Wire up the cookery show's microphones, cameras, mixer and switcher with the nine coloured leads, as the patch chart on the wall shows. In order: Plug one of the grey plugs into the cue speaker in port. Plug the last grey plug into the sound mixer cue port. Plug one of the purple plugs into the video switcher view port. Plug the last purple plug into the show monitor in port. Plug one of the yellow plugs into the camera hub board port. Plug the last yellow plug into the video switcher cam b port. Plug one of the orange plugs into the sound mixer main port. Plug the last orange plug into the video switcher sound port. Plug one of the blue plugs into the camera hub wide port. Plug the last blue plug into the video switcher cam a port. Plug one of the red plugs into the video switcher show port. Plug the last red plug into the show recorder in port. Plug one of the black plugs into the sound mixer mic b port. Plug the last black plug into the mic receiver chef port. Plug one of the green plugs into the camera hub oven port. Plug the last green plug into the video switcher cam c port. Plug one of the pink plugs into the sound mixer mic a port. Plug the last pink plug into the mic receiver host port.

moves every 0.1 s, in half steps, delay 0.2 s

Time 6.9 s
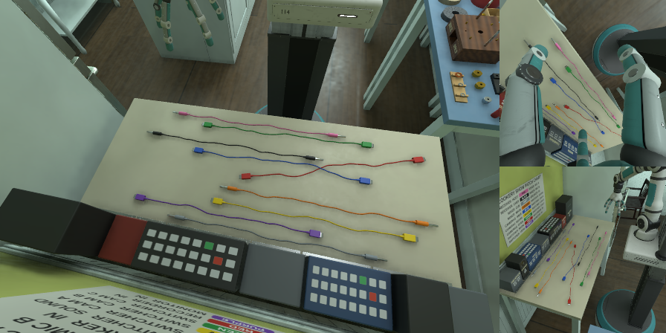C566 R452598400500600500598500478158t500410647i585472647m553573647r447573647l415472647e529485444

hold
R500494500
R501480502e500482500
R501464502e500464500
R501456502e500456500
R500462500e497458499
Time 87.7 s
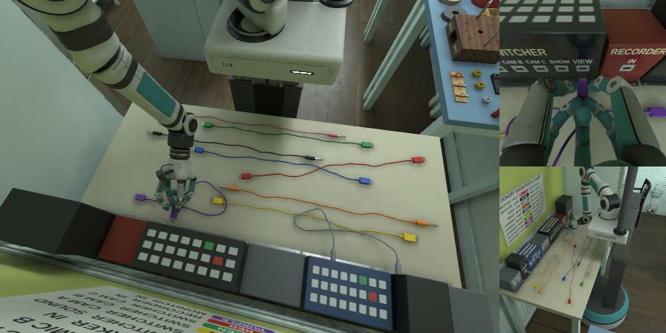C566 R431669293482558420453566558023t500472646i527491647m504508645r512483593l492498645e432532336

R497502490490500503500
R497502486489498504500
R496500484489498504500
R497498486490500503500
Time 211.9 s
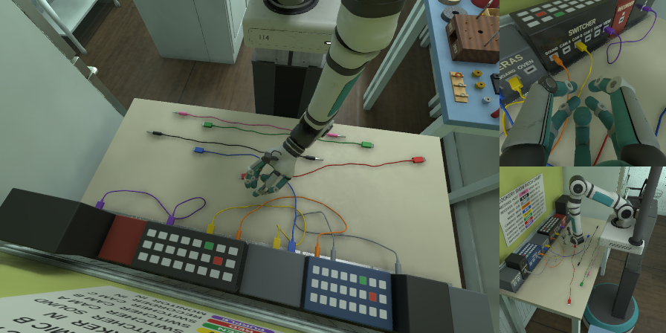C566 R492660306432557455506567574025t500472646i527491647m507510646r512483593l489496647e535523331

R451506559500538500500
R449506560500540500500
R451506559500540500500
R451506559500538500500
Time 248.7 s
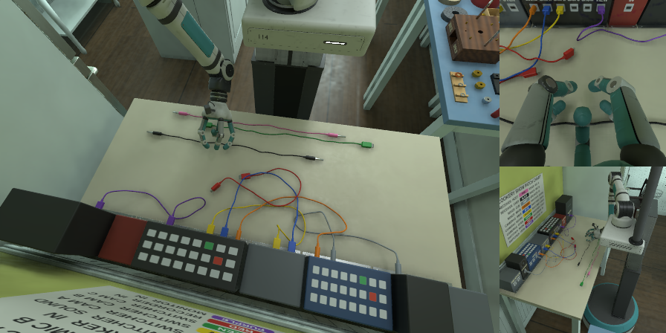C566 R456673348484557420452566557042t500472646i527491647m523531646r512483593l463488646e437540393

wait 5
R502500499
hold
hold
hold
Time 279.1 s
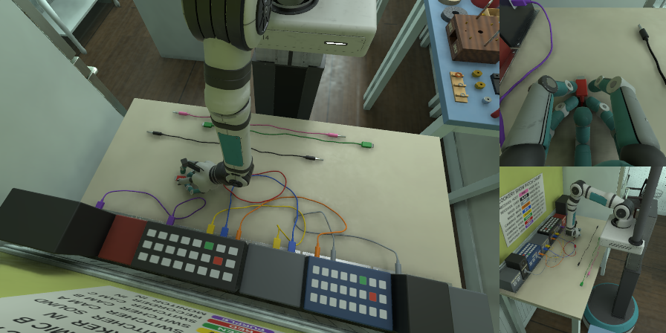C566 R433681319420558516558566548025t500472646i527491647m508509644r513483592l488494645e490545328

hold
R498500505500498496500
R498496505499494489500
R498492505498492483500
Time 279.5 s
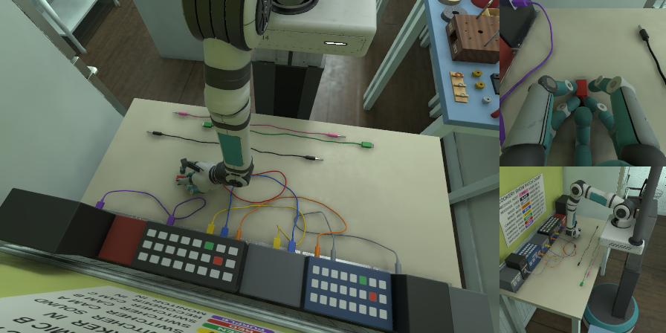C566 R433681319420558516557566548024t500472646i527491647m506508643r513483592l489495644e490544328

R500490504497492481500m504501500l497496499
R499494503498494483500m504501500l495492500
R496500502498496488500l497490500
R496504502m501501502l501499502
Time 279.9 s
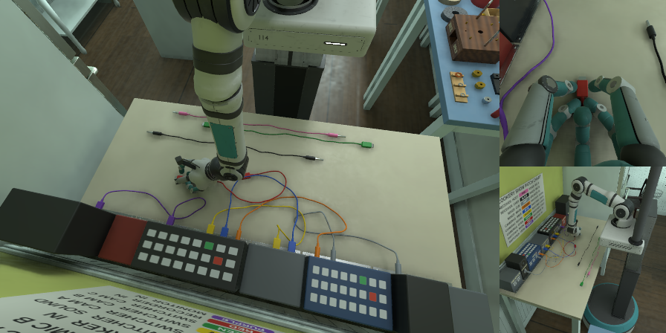C566 R433680320427567510562560550024t500472646i527491647m506509643r512483593l486497643e486537331

R496504502500500496500m499499502l506504500
Rl505506500
Rm497499501l505506500
Rm496500501l501502501
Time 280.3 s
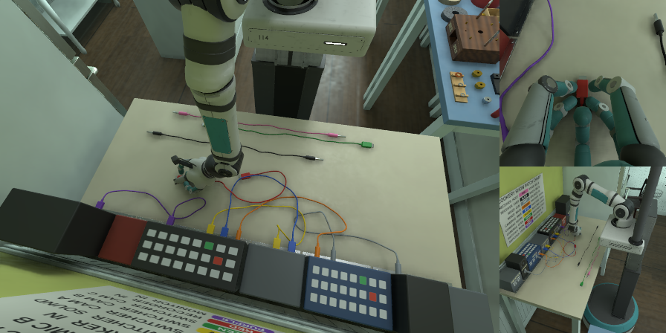C566 R432681319430571509565557551025t500472646i527491647m508509645r512483593l487494645e485536332

Rm496501501l502503501
Rm496504502l500503501
Rm497506502l499503502
Rm498509502l497502502
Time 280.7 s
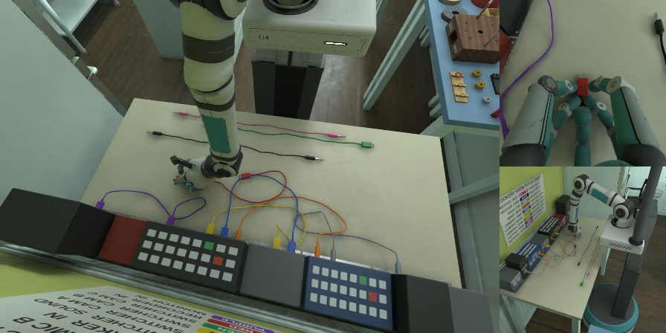C566 R433680319430571509565557551023t500472646i527491647m506507646r512483593l490496645e485536332

Rl498503502
Rm490490491l513505491
hold
Rm491490492l511504492
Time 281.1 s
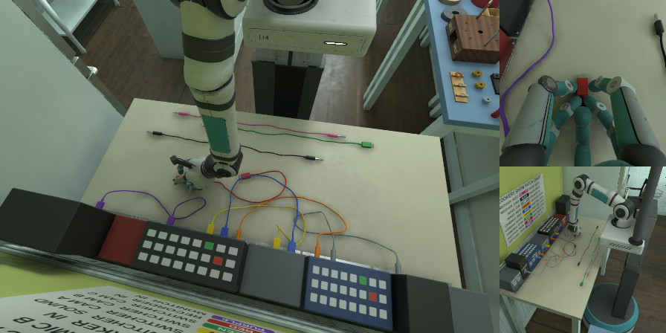C566 R432680319430571509565557551024t500472646i527491647m507509646r512483593l491498646e485536332

Rm491493494l509505494
Rm491494495l508506494
Rm491495495
Rm492495495
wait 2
R501494502
R501486502
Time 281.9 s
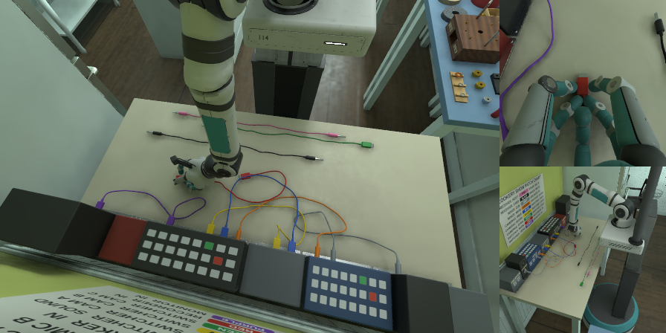C566 R432681319430571509565557551022t500472646i527491647m506506645r512483593l493497645e485536332

R501470502498498501500
R500458500498496501500
R503452496499490503500
R504456495500482504500
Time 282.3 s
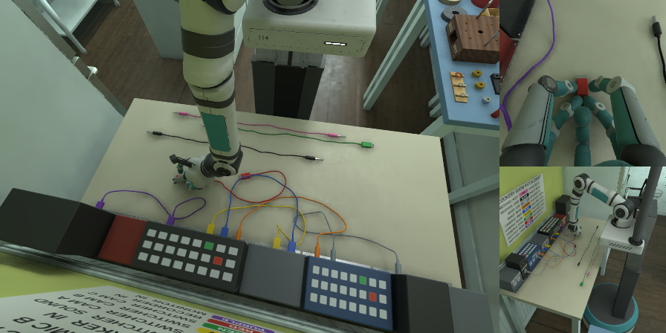C566 R433676319430571508564557551022t500472646i527491647m505506645r512483593l493497645e486531334

R507466492499474507500
R508476489498468508500
R507482487498464508500
R508484489498464508500
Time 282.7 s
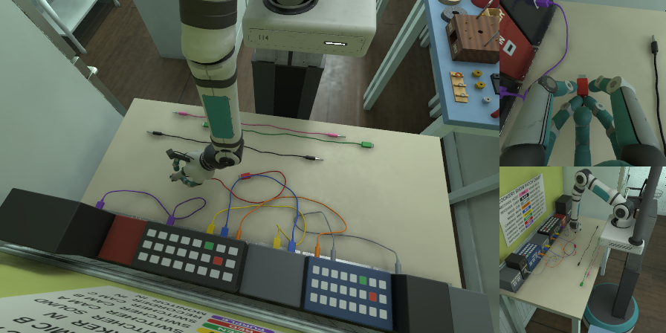C566 R434668317427568497553560560022t500472646i527491647m505506645r512483593l493497645e487525336

R508482489498464508500
R508482486498464508500
R507482487498464508500
R507484487496464509500
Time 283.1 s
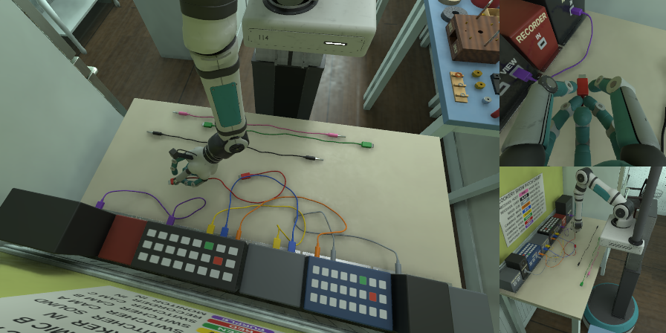C566 R436664313427564476532563571022t500472646i527491647m505506645r512483593l493497645e486523338

R507486487497464506500
R507490487498464505500
R507494487497462504500
R507498487496462502500
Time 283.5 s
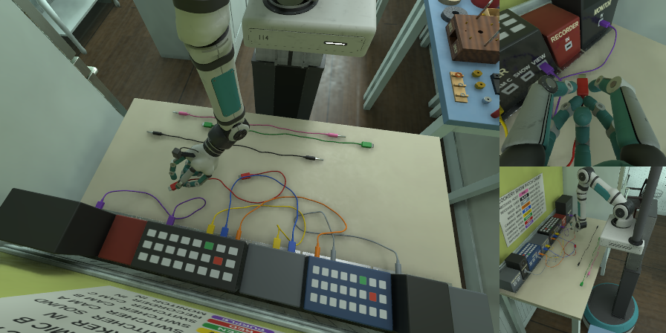C566 R437661309432559456509565575022t500472646i527491647m505506645r512483593l493497645e481522341

R505502488498462501500
R504504486500462500500
R504504486500464500500
R504504486500464500500
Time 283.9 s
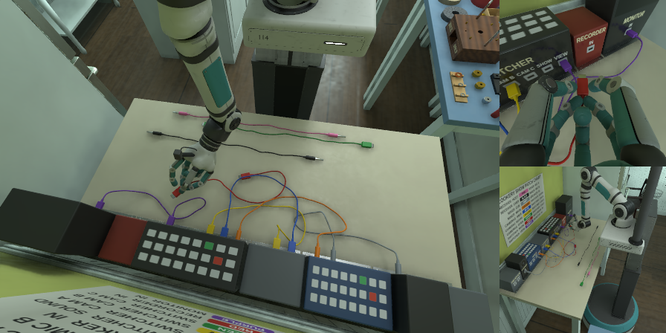C566 R439661305446558439486566574022t500472646i527491647m505506645r512483593l493497645e473523346

R506502485499462498500
R503502485499462498500
R503504485500464500500
R503506485500466500500
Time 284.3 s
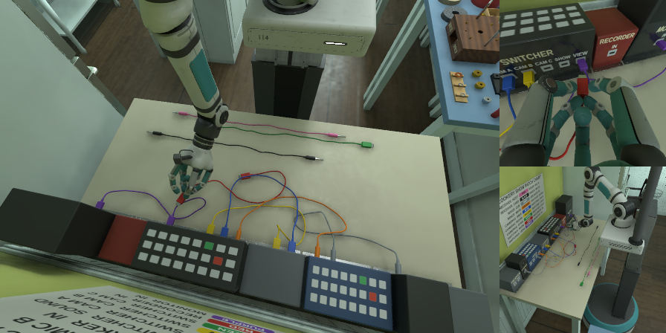C566 R441662301465558426467566567022t500472646i527491647m505506645r512483593l493497645e465524352

R501508481499474498500
R498512480499482498500
R496514477
R496514477
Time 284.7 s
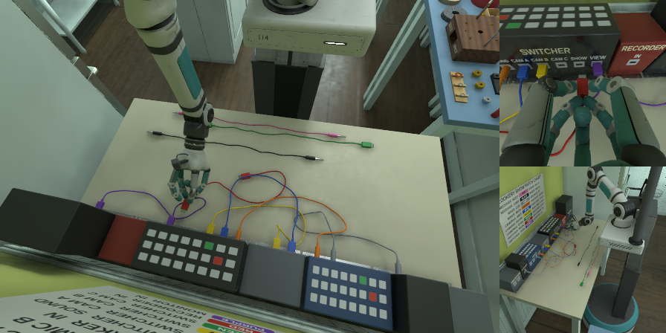C566 R442664297482558420454566559022t500472646i527491647m505507645r512483593l493497645e461527354

R498514480
R498510485
R498504492
R499500498
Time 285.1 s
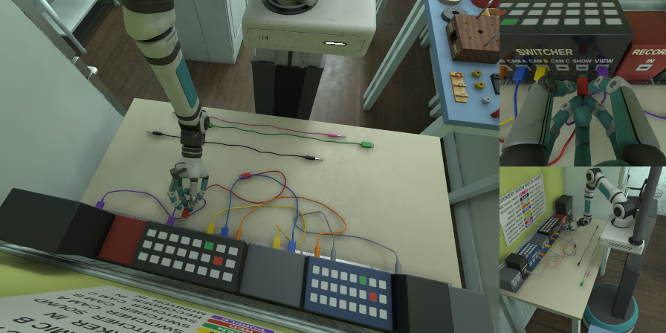C566 R441668292484558420452566558022t500472646i527491647m505507645r512483593l493497645e461531352

hold
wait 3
R503498501
hold
hold
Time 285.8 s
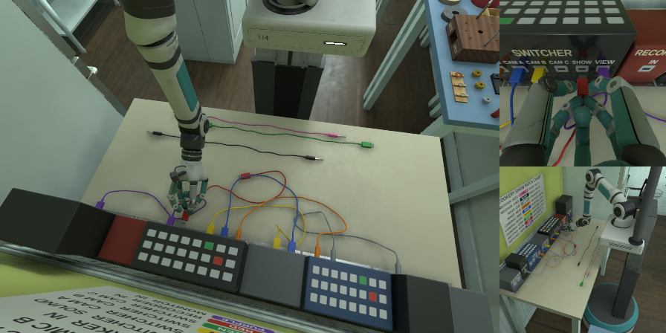C566 R441668291484558420452566558022t500472646i527491647m505507645r512483593l493497645e461531351

hold
R501498502500498500500
hold
hold
R499500498501502502500
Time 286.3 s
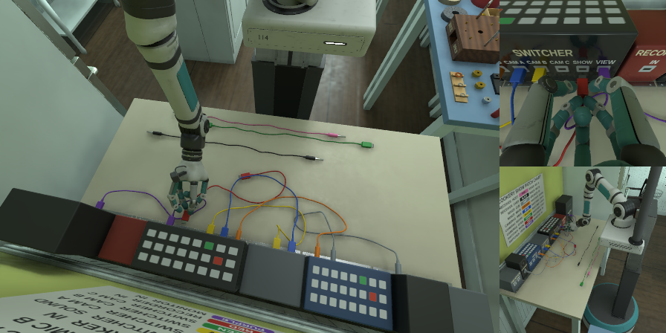C566 R441668291484558420452566557022t500472646i527491647m505507645r512483593l493497645e461531352

R499500494
R500502488503502501500
R501502486505502502500
R500500484504502503500
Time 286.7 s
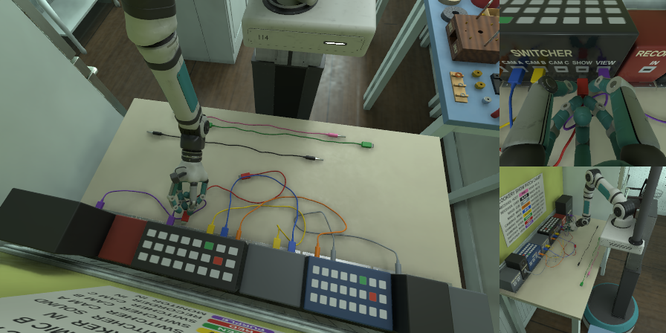C566 R441669290483558421452566558022t500472646i527491647m505507645r512483593l493497645e462531350

R498498485
R498498488501502502500
R497496490
R498496492500500500500
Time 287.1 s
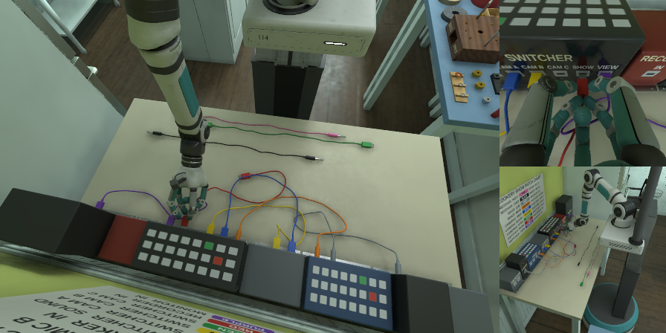C566 R440669287481560422452564560022t500472646i527491647m505507645r512483593l493498645e464531348

R497496490
Rl511503493
Rm495492494
Rm495491494
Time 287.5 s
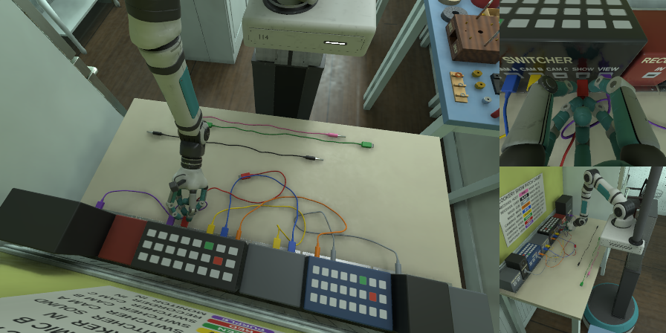C566 R440669286481561423452563561023t500472646i527491647m503509646r512483593l491500645e465531348

hold
hold
R498496496
R498498501
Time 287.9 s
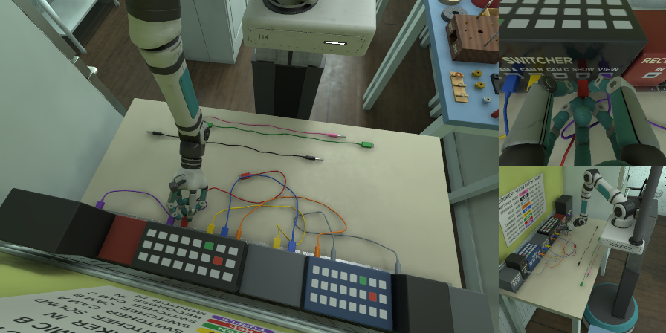C566 R440669286481561423452563561023t500472646i527491647m504509645r512483593l492500645e465531348

R500498509
R502498517
R505498522
R506498524m493494495l509505494
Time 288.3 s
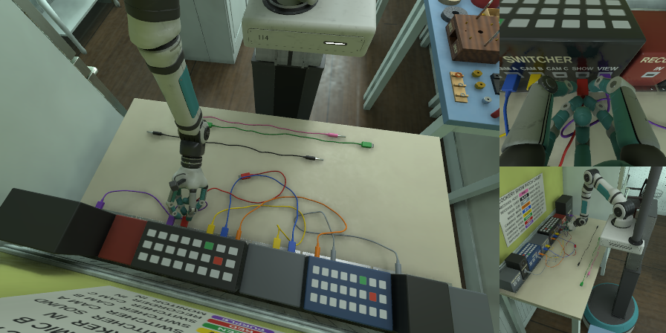C566 R440669288481560423452563561022t500472646i527491647m505507645r512483593l493497645e464531349

R503498519
R502500512
hold
hold
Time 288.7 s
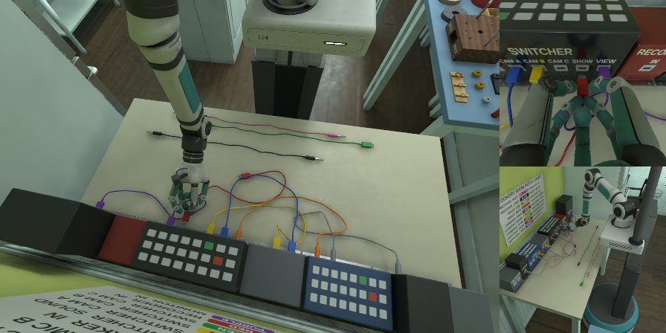C566 R441669291481560422452563561022t500472646i527491647m505507645r512483593l493497645e463530350

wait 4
R502498499
R500498496
R499496489501502502500
R498496485501504502500
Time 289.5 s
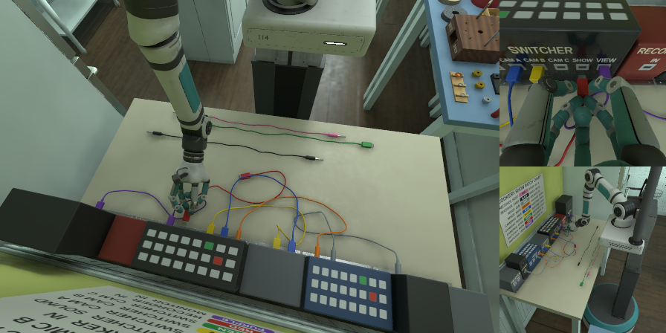C566 R441669291481560422452563561022t500472646i527491647m506507645r512483593l493497645e463530350

R498496483
R498496483498502501500
R497496486
R497496490
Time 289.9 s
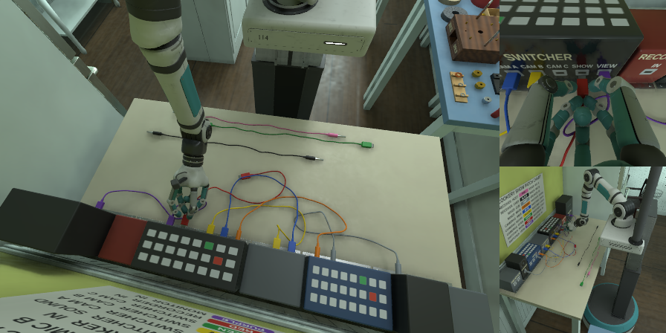C566 R440669287479560423453563562022t500472646i527491647m506507645r512483593l493497645e465530348

R499496494
R499496494
hold
hold
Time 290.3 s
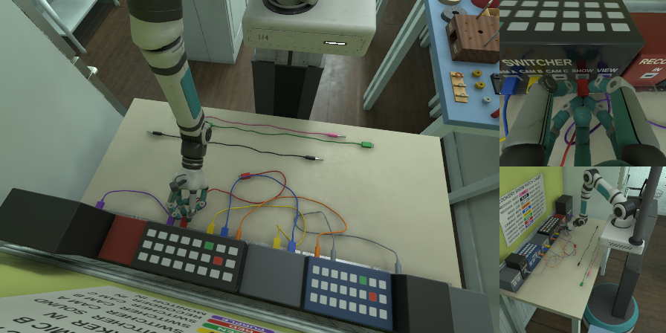C566 R440668286479560423453563562023t500472646i527491647m505508645r512483593l493499645e466530348

Rl510503494
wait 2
R497496495
R497496490
R497496486
R495494482
R494494481
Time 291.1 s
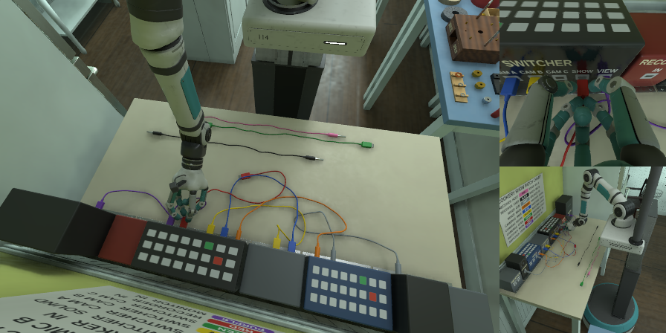C566 R440668285479561423453563562023t500472646i527491647m504508646r512483593l492499645e466530347

R493494479498500501500
R493494479l512500494
Rl512500494
R495496482l512499494
